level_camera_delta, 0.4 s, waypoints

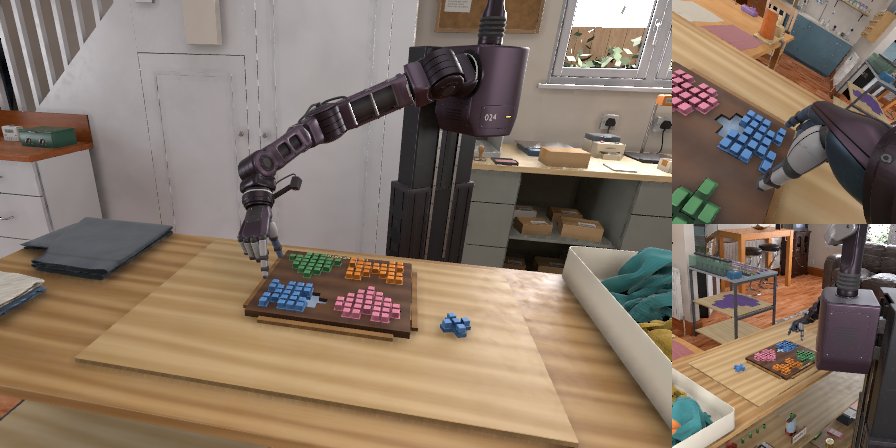R -116 363 709, 28 96 -4, -18 1 -98, 53, tips 13 -5 105, 13 85 105, 5 37 61, -8 34 54, -18 32 49. Base. Camera 444, 1 36 93, 100 -3 0

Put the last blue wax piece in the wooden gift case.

R500434501500500500499t500499499i500498500m500500500r500500501l500500500 B500500500
